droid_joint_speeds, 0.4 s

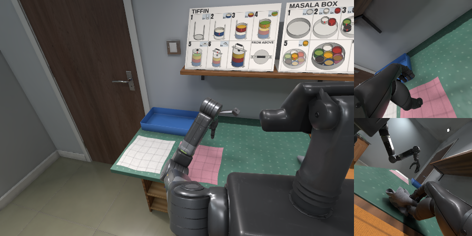R joints 56 55 -53 52 148 -90 -102, 500 -337 817, 6 64 -76, 8 76 65, 5, tips 18 36 124, 25 56 127, 4 55 126, -13 49 123, -28 49 109. L joints 57 18 -25 108 23 -111 31, 550 158 932, 0 0 -100, -100 0 0, 60, tips 15 -9 124, 21 -84 126, 4 -84 125, -12 -85 122, -28 -87 109. Torso joints 215. Base. Camera -196 194 1509, 82 15 -55, 14 -99 -7

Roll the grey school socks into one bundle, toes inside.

[0.00, 0.00, 0.00, 0.00, 0.00, 0.00, 0.00, 1.00, 0.000, 0.000, 0.000, 0.000, 0.000, 0.000, 0.000, 0.000, 0.000, 0.000, 0.000, 0.000, 0.000, 0.000, 0.000, 0.00, 0.00, 0.00, 0.00, 0.00, 0.00, 0.00, 0.37, 0.000, 0.000, 0.000, 0.000, 0.000, 0.000, 0.000, 0.000, 0.000, 0.000, 0.000, 0.000, 0.000, 0.000, 0.000, 0.000, 0.000, 0.000, 0.000]
